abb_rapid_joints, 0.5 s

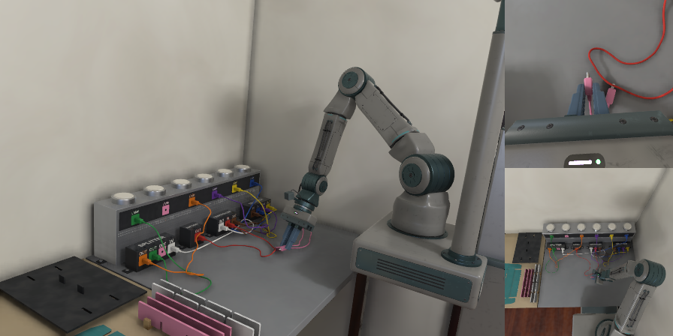R joints 28 49 25 133 -87 -11 0, 431 79 36, 12 48 -87, 97 -23 1, 12. Torso joints 586. Camera -154 1229 573, 53 -82 -22, -83 -55 8
MoveAbsJ [27.8,48.7,25.0,133.0,-87.1,-11.3,-0.4], vmax, fine, tool0;
g_MoveTo 11.9;
Set_torso [585.9];

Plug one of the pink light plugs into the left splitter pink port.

MoveAbsJ [5.2,37.2,21.0,141.6,-50.3,-17.8,-12.0], vmax, fine, tool0;
g_MoveTo 0.0;
